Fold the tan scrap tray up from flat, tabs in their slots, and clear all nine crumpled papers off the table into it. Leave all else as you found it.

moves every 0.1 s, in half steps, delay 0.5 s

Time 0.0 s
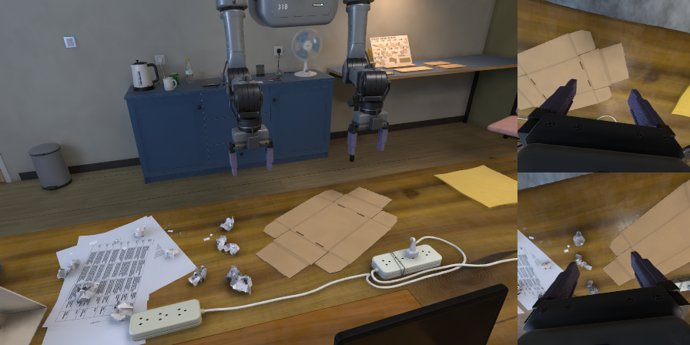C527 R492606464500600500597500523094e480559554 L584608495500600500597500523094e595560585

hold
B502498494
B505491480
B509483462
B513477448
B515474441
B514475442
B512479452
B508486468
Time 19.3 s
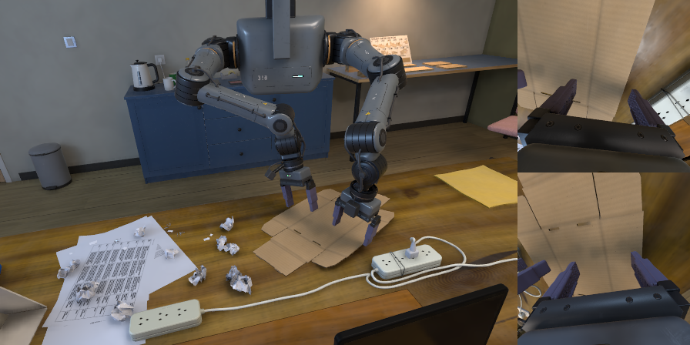C527 R529645473516597482435524572094e449550497 L561646438492599509567512427094e592547494

R502516496 L496506504
R508508490 L491508511500500500500
R512508486 L485512516499500499500
R512508486 L483516520
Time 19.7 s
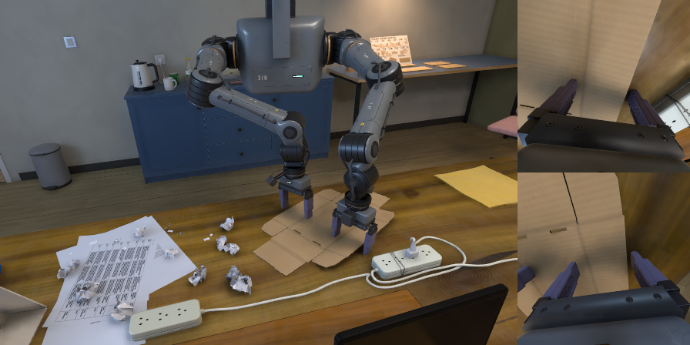C527 R526651476504600495433507574094e458551497 L561654438497600503567504426094e592551495

R512508486 L485518519
hold
hold
R511500488505500506500
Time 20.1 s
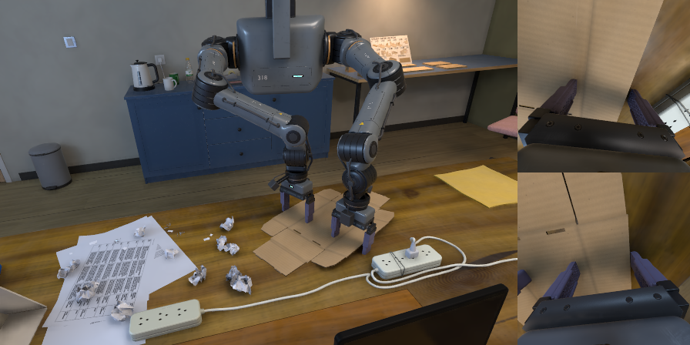C527 R526654476502600498433503574094e462553497 L560654438498600502567503426093e593551495

R511494488516498515500 L494516511
R511490488522498521500e597486512
R512486486519500518500e600480515 L494518511499502499500
R515476484501500501500e533472500
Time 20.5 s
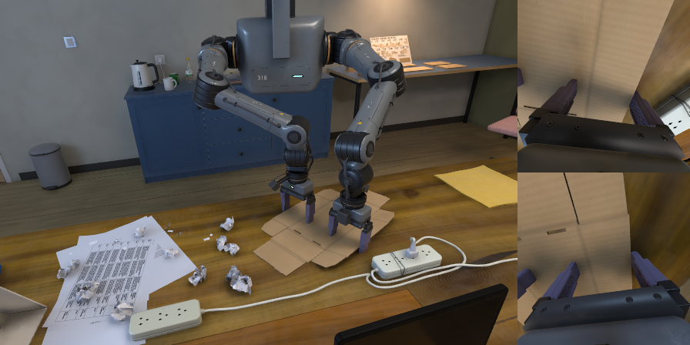C527 R526654475502600498433503574094e463553497 L559654439498600502568503426092e593551495

R519464480481500485500e451468487
R520458477471500477500
R520460477473500476500
R517474482481500482500
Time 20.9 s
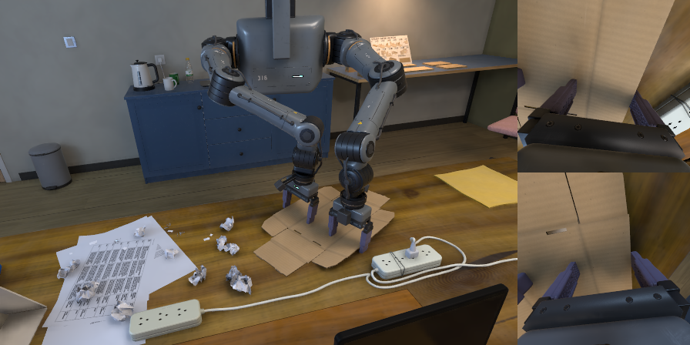C527 R527652475489599512434484573094e474551498 L559654439498600502568503426093e594551495

hold
R509500492
hold
hold
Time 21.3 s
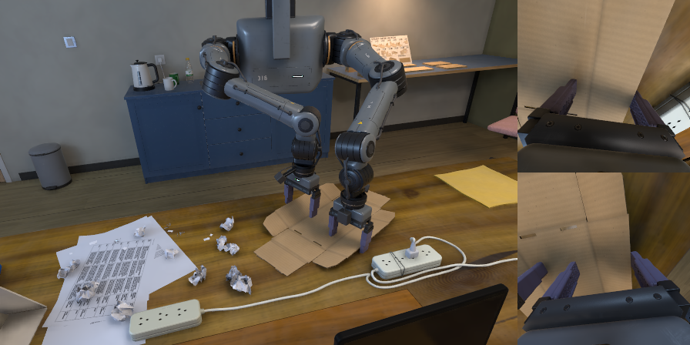C527 R529645473498600502433497574094e471546497 L559654439498600501568502426094e594551495

R491510511492500494500 L495518507
R476522527 L498518504
R468546534 L501516501
R485558519501500499500
